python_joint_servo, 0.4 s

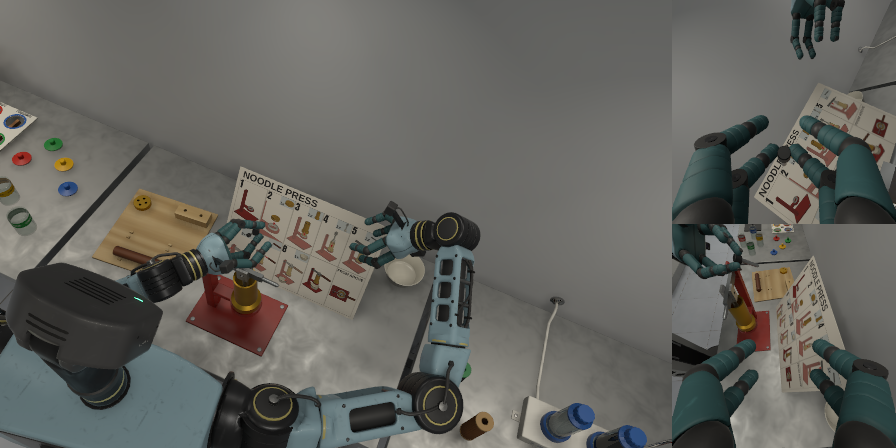R joints 66 71 -44 84 120 -91 30, 504 -333 380, 18 69 -71, 97 -25 0, 58, tips 19 -37 131, 19 37 131, -19 38 131, -19 -37 131. L joints 26 15 -54 130 -7 -53 72, 453 -103 371, 75 -65 -8, -45 -42 -79, 31, tips 19 24 131, 19 -24 131, -19 -13 133, -19 14 134. Torso joints 789. Base. Camera -96 -274 1281, 57 1 -82, 21 -97 13
right.servo_j([1.144, 1.245, -0.771, 1.458, 2.100, -1.583, 0.527])
right.gripper.move(0.058)
right.move_thumb(0.019, -0.037, 0.131)
right.move_index(0.019, 0.037, 0.131)
right.move_middle(-0.019, 0.038, 0.131)
right.move_ring(-0.019, -0.037, 0.131)
left.servo_j([0.454, 0.263, -0.950, 2.270, -0.123, -0.920, 1.265])
left.gripper.move(0.031)
left.move_thumb(0.019, 0.024, 0.131)
left.move_index(0.019, -0.024, 0.131)
left.move_middle(-0.019, -0.013, 0.133)
left.move_ring(-0.019, 0.014, 0.134)
torso.move(0.789)
base.move(0.000, 0.000, 0.000)

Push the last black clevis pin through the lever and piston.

right.servo_j([1.142, 1.246, -0.772, 1.460, 2.099, -1.579, 0.526])
right.move_thumb(0.019, -0.038, 0.131)
right.move_ring(-0.019, -0.038, 0.131)
left.servo_j([0.407, 0.377, -1.187, 2.333, -0.313, -0.642, 1.143])
left.move_middle(-0.019, -0.001, 0.129)
left.move_ring(-0.019, 0.002, 0.130)
torso.move(0.790)
